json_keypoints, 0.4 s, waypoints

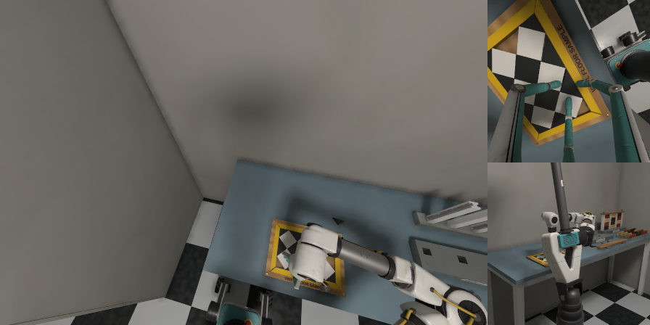R 367 -180 32, 4 -11 -99, -49 86 -11, 37, tips 0 -25 199, 22 12 199, -21 12 199. Base. Camera 278 9 861, 54 13 -83, 23 -97 -1
{"arm": {"points": [362.0, -167.2, 151.4, 381.2, -204.6, 35.5, 353.5, -155.5, 28.9], "thumb": [0.0, -24.7, 199.4], "index": [21.6, 12.2, 199.5], "middle": [-21.5, 12.4, 199.3]}, "base": [0.0, 0.0, 0.000]}

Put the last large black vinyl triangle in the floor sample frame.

{"arm": {"points": [372.0, -288.4, 168.6, 405.7, -316.1, 52.7, 355.0, -282.5, 46.1], "thumb": [0.0, -27.6, 199.4], "index": [23.6, 13.2, 199.5], "middle": [-22.6, 12.9, 199.3]}, "base": [0.1, -0.2, 0.000]}
